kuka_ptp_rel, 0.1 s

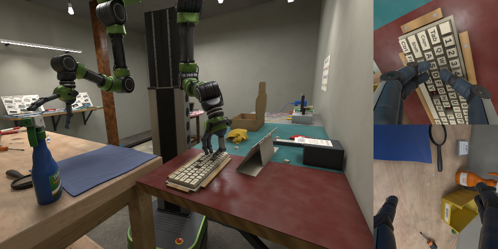R joints 6 -10 121 0 -112 0, 472 -263 195, 64 -7 -77, 76 -8 64, 126, tips 0 -75 146, 12 74 147, -12 74 147. L joints 31 -17 104 -12 -61 -155, 319 373 39, -13 -17 -98, 59 78 -21, 15, tips 0 15 143, 12 -17 146, -12 -18 147. Torso joints 816. Base. Camera 978 505 296, -92 -33 -21, -33 94 -4

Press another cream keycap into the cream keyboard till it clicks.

L: PTP_REL {A1 -0.33, A2 0.18, A3 0.19, A4 -0.71, A5 -0.66, A6 0.36}
L: GRIP(22.9)
